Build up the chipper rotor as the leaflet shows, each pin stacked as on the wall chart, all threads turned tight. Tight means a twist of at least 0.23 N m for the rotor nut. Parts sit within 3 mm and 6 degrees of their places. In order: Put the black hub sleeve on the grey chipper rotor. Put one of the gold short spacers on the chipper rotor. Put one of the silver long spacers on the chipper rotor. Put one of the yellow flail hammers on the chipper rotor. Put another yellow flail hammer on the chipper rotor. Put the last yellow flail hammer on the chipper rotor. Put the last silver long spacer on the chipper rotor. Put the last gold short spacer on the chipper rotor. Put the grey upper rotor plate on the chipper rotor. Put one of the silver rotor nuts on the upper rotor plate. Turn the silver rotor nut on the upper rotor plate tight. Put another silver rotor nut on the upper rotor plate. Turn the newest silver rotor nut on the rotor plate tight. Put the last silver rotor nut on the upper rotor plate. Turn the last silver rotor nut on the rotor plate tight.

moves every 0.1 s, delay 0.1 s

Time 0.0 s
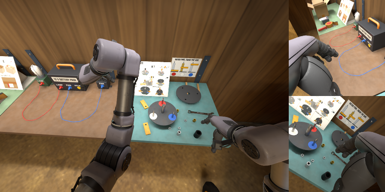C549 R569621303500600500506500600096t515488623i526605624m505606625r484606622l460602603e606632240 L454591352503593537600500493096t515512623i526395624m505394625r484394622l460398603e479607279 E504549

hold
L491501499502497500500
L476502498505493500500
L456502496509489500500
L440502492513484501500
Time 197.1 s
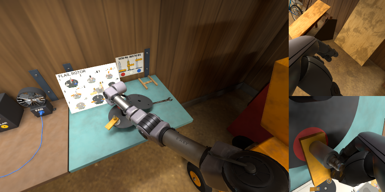C545 R449668410495564576433554450000t515546623i521554625m505552626r489547622l472549610e510617322 L363585184418557503503500600096t515512623i526395624m505394625r484394622l460398603e438630196 E442545

hold
hold
R500501500
R500502499
R500503498
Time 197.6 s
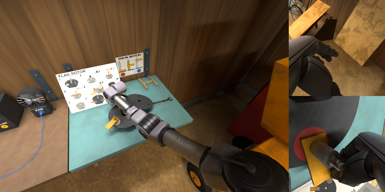C545 R449669410495564576433554450000t515546623i521554625m505552626r489547622l472549610e510618321 L363585184418557502503500600096t515512623i526395624m505394625r484394622l460398603e438630196 E442545

Rr500504500l499503500
Rt502509497i500494498m500496498r500500499l500500499
R500501499t501504499i500496499m500498499r500499500
Rl500499500
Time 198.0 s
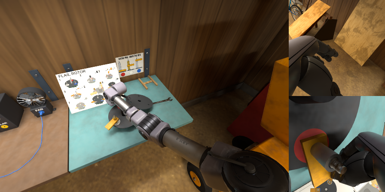C545 R449669410495564576433554450000t514545624i521554625m505552626r489548621l471549609e510618321 L363585184418557503503500600096t515512623i526395624m505394625r484394622l460398603e438630196 E442545

Rt501505498
hold
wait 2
R497490498t501505498i500497499r500501500
R494477496501500500500t501499499i500501499m500503499r499506500l499505501
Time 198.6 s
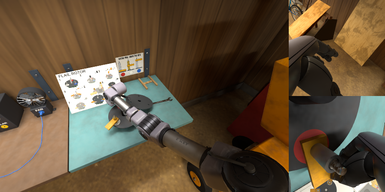C545 R448668409495564576433554450000t514545624i521554625m505552626r489547622l471549609e510618321 L363585184418557502503500600096t515512623i526395624m505394625r484394622l460398603e438630196 E442545

R495464495503500499500t501490500i501507500m500508500r499510500l498511501
R499454495505499497500t500486501i501509500r499512500l497512500
R506451495506499496500t500488501m500508500r499507499
R514451494509498495500m500505500r499507500l499504499
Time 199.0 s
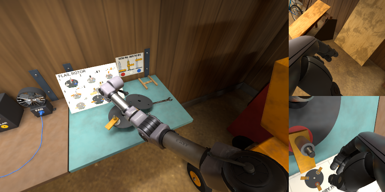C545 R448650407496559580435560453014t515532624i522562625m505560625r488559621l469561610e510620320 L363585184418557503503500600096t515512623i526395624m505394625r484394622l460398603e438630196 E442545

R530463490514497493500l499503500
R546479487518497490500
R557495486520497489500
R561504486521496489500
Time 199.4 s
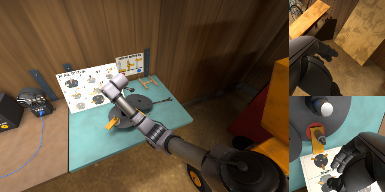C545 R465638402498539592445577467018t515530624i522563625m505563625r488563622l468564610e524635315 L363585184418557503503500600096t515512623i526395624m505394625r484394622l460398603e438630196 E442545

R561508487521496489500
R563509487521496488500
R562508488521496488500
R562508488521496488500
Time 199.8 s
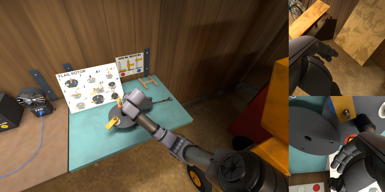C545 R491640397496510599461591489018t515530624i522564625m505563625r488563622l468564610e554649309 L363585184418557503503500600096t515512623i526395624m505394625r484394622l460398603e438630196 E442545

R562510487520495489500
R558514487517492489500
R548523489509486490500
R533532491498482491500
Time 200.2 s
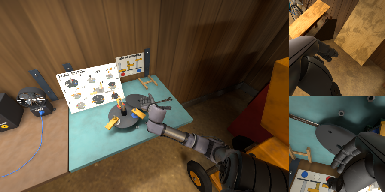C545 R515646392483488598475597507018t515530624i522564625m505563625r488563622l468564610e596639308 L363585184418557503503500600096t515512623i526395624m505394625r484394622l460398603e438629196 E442545

R517537493489480493500
R503538496482480495500
R495538499479481495500
R493536501479481495500
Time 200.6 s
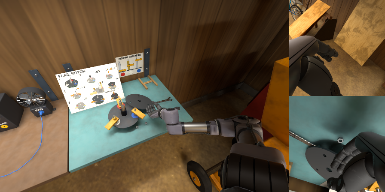C545 R517663389455511588486597480018t515530624i522564625m505563625r488563622l468564610e611613321 L363585184418557503503500600096t515512623i526395624m505394625r484394622l460398603e438630196 E442545

R493532501480483496500
R494526501483486497500
R496515500490492499500
hold
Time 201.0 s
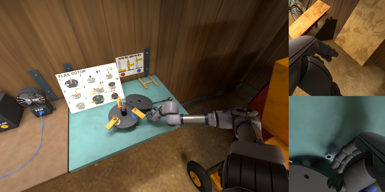C545 R514674388439531573496590458018t515530624i522564625m505563625r488563622l468564610e608611324 L363585184418557502503500600096t515512623i526395624m505394625r484394622l460398603e438630196 E442545

hold
R500500500
hold
hold
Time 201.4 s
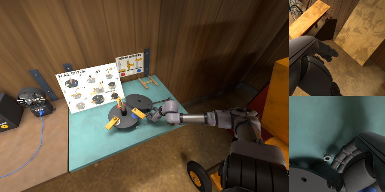C545 R514675388439532573496590457018t515530624i522564625m505563625r488563622l468564610e608611325 L363585184418557502503500600096t515512623i526395624m505394625r484394622l460398603e438630196 E442545

R496500506
R491501513500500499500
R488501515
R488502514
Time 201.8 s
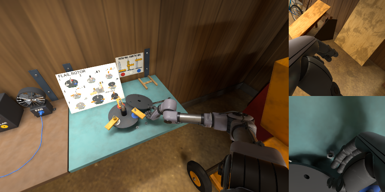C545 R511675392439533572497590457018t515530624i522564625m505563625r488563622l468564610e604619323 L363585184418557502503500600096t515512623i526395624m505394625r484394622l460398603e438630196 E442545

R489502514
R489502514
R489502515
R491502513
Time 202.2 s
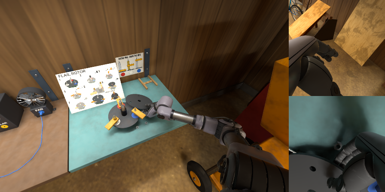C545 R506676399439533572497590457018t515530624i522564625m505563625r488563622l468564610e595628321 L363585184418557502503500600096t515512623i526395624m505394625r484394622l460398603e438630196 E442545

R494501508
hold
hold
Rt500502500i500498500m500498500r500498500l501497500
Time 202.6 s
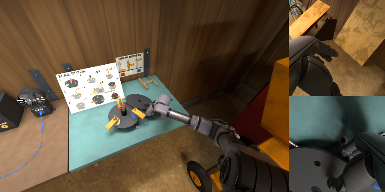C545 R505676401439533573497590457018t515530624i522563625m505563625r488563622l468564610e591631321 L363585184418557502503500600096t515512623i526395624m505394625r484394622l460398603e438630196 E442545

Rt500506500i500495500m500495500r500495500l501494500
Rm500495500l501494500
Rt500505500i500495500m500495500r500495500l501493500
Rt500504500i500495500m500495500r500495500l501493500
Rt500505500i500495500m500495500r500495500
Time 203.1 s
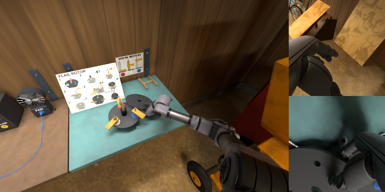C545 R505676401439533573497590457006t515536624i521558626m505557625r488557622l470556610e592631321 L363585184418557503503500600096t515512623i526395624m505394625r484394622l460398603e438630196 E442545

Rt500500499i499494500m500495500r500495500l500499499
Rt501508498i500497499m500499499r500495500l501497499
Rt502521492i499491496m500496497
Rt504533485i499487493m500494496r500496498l500498500
